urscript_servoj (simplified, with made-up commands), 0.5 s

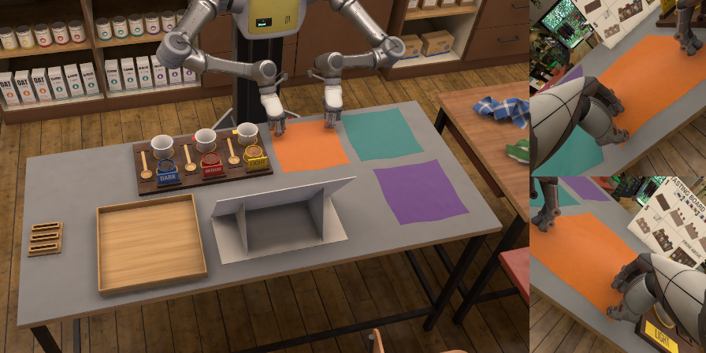R joints 77 55 -98 130 30 -72 104, 572 -112 836, 1 0 -100, 100 8 1, 34, tips 14 21 134, 26 71 135, 7 72 135, -11 43 72. L joints 47 43 -61 127 27 -89 73, 578 98 837, 1 -1 -100, -99 14 -1, 34, tips 14 -20 135, 26 -71 135, 7 -71 135, -11 -43 71. Torso joints 647. Base. Camera 2008 -614 2231, -64 21 -74, 27 96 3
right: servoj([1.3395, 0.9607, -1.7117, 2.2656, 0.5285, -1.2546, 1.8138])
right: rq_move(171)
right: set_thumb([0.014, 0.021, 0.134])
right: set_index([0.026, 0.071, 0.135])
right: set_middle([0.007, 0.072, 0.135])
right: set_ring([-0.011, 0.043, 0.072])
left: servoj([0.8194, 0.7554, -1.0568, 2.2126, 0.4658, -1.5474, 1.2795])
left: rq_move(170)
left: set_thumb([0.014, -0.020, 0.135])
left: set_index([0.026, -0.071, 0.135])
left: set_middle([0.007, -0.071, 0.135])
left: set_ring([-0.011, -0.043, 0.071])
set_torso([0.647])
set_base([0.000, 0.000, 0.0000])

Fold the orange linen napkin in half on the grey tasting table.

right: servoj([1.3325, 0.9566, -1.7149, 2.2687, 0.5094, -1.2689, 1.8281])
right: rq_move(255)
right: set_thumb([0.017, 0.053, 0.126])
right: set_index([0.024, 0.056, 0.131])
right: set_middle([0.006, 0.057, 0.130])
right: set_ring([-0.011, 0.043, 0.066])
left: servoj([0.8170, 0.7494, -1.0656, 2.2130, 0.4457, -1.5573, 1.2886])
left: rq_move(255)
left: set_thumb([0.017, -0.052, 0.128])
left: set_index([0.024, -0.056, 0.131])
left: set_middle([0.006, -0.057, 0.131])
left: set_ring([-0.011, -0.043, 0.066])
set_base([0.000, 0.000, 0.0001])
